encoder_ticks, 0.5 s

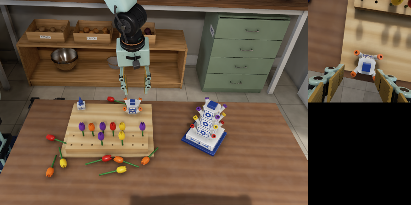R joints 12 49 104 20 26 -120, 803 -105 150, 6 15 -99, -100 0 -6, 70. Torso joints 268. Base. Camera 792 -1002 870, 8 74 -66, 100 -6 5
2179,2609,3236,2279,2346,680,70,268,0,0,2048

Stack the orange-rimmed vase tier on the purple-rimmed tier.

2181,2640,3231,2297,2360,677,70,268,0,0,2048
